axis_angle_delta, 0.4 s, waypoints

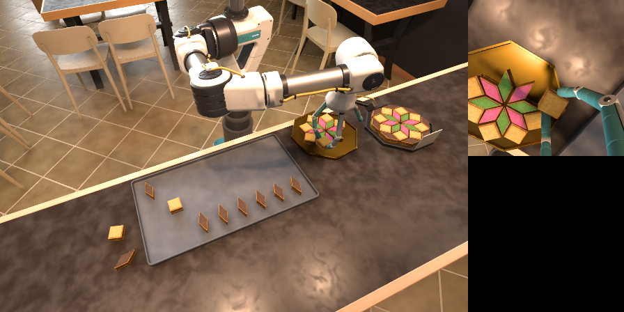R 525 74 66, -1 0 -100, 6 -100 0, 113, tips 0 -138 177, 23 13 202, -22 12 202. Base. Camera 950 -452 721, -59 26 -77, 44 90 -4

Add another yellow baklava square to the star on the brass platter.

position: 0.1 2.2 -1.0; rotation: 0.46 -0.55 0.70 0.7; gripper: 11.0; thumb: 0.0 0.1 0.0; index: -0.2 0.0 -0.1; middle: 0.2 -0.1 -0.1
base: 0.0 0.0 0.0
